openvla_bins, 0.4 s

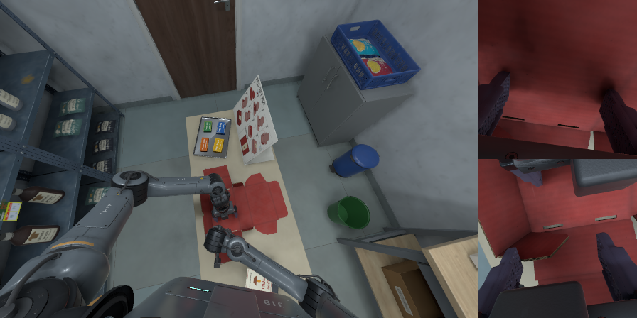R -88 361 754, -3 36 93, 98 -19 11, 80. L -66 308 846, 8 66 75, 98 -20 8, 94. Base. Head 9 69. Camera 919, 0 -36 -93

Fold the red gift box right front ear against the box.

148 124 134 128 128 128 215 128 128 128 128 128 128 255 128 128 128 128 128
